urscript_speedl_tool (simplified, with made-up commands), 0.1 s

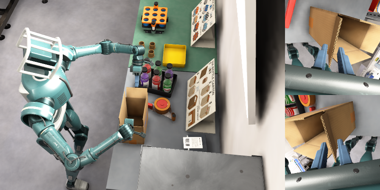R -99 1551 900, 4 82 57, -10 57 -82, 24. L -65 1553 1209, -7 82 -57, -10 -57 -81, 24. Base. Camera 2703, -2 81 59, 100 2 0

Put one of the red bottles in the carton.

right: speedl(in_tool([-0.010, -0.051, -0.101, 0.00, 0.00, 0.00]), a=5)
right: rq_move(200)
left: speedl(in_tool([-0.005, -0.035, -0.018, 0.17, 0.06, 0.79]), a=5)
left: rq_move(126)
set_base([0.000, 0.000, 0.00])
